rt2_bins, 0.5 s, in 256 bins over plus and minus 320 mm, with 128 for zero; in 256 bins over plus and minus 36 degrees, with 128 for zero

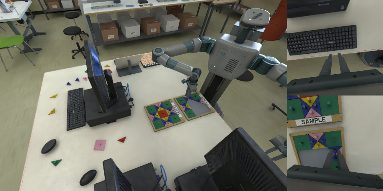R 412 -130 56, 0 0 -100, -72 -70 0, 17. L 601 481 127, 1 0 -100, -49 -87 0, 26. Base. Camera 1254 61 959, -50 -42 -76, -64 77 0

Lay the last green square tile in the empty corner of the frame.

0 135 97 158 128 127 114 203 128 128 128 128 128 128 204 128 128 128
